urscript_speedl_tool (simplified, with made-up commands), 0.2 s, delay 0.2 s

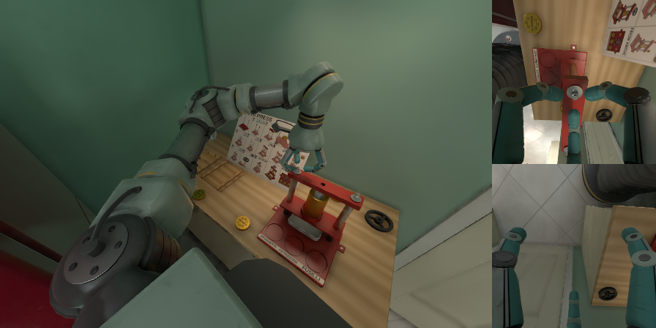R 466 403 -14, 0 100 0, -42 0 91, 142, tips 0 -82 147, 71 41 147, -71 41 147. L 161 335 386, 2 100 2, 8 -2 100, 33, tips 0 25 132, 21 -12 132, -21 -12 132. Base. Head 44 39. Camera 593, 0 64 77, 100 0 0

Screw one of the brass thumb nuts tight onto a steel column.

right: speedl(in_tool([0.000, 0.000, 0.000, 0.00, 0.00, 0.00]), a=5)
right: rq_move(0)
right: set_thumb([0.000, 0.000, 0.000])
right: set_index([0.000, 0.000, 0.000])
right: set_middle([0.000, 0.000, 0.000])
left: speedl(in_tool([0.000, 0.000, -0.003, 0.00, 0.00, 0.00]), a=5)
left: rq_move(196)
left: set_thumb([0.000, 0.000, 0.000])
left: set_index([0.000, 0.000, 0.000])
left: set_middle([0.000, 0.000, 0.000])
set_base([0.000, 0.000, 0.00])
set_head([0.00, 0.00])
